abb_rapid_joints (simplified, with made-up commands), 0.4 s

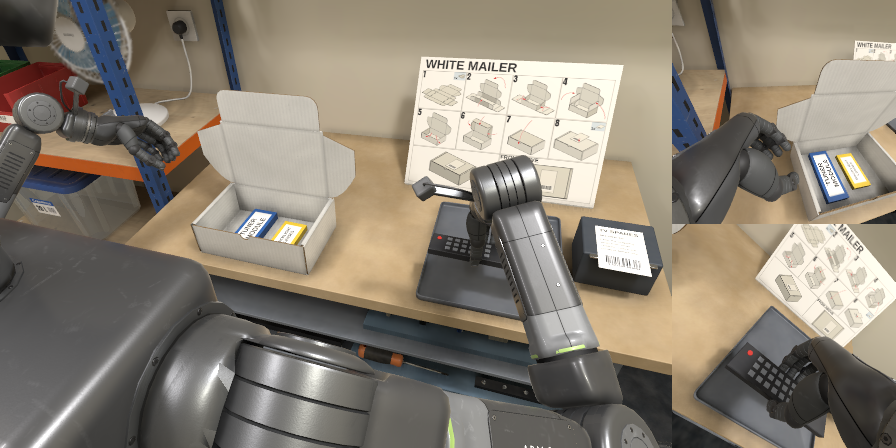R joints 33 46 -17 110 43 -86 23, 499 -316 952, 0 0 -100, 100 6 0, 39, tips 16 19 124, 21 73 125, 4 72 125, -13 70 122, -27 69 109. L joints 32 49 -2 101 77 -76 34, 510 302 1043, 4 -67 -74, -100 -6 0, 31, tips 15 -24 124, 21 -70 126, 4 -70 125, -13 -70 121, -28 -73 109. Torso joints 308. Base. Camera -103 -316 1470, 72 31 -62, 34 -94 -7
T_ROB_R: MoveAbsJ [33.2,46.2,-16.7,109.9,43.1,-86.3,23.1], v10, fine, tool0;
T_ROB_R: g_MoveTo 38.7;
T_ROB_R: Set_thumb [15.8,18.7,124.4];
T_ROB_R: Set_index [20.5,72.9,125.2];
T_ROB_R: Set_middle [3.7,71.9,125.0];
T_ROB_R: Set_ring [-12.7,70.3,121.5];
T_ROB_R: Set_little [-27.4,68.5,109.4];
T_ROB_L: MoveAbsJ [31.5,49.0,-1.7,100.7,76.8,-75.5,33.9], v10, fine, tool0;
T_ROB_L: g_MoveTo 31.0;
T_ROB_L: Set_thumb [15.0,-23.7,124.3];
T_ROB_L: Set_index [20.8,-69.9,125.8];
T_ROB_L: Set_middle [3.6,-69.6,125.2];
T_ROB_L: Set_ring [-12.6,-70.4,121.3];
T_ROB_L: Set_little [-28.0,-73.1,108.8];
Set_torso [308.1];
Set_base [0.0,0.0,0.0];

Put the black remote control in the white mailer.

T_ROB_R: MoveAbsJ [41.8,34.5,-27.5,115.6,33.4,-98.4,35.0], v300, fine, tool0;
T_ROB_R: g_MoveTo 24.2;
T_ROB_R: Set_thumb [16.8,40.6,119.6];
T_ROB_R: Set_index [20.2,60.0,122.3];
T_ROB_R: Set_middle [4.0,66.7,123.6];
T_ROB_R: Set_ring [-12.4,67.5,121.1];
T_ROB_R: Set_little [-27.4,68.4,109.4];
T_ROB_L: g_MoveTo 30.6;
T_ROB_L: Set_thumb [15.1,-23.7,124.1];
T_ROB_L: Set_index [20.6,-69.5,125.2];
T_ROB_L: Set_middle [3.5,-69.9,125.0];
T_ROB_L: Set_little [-28.0,-72.9,108.8];
Set_base [0.0,0.1,0.0];
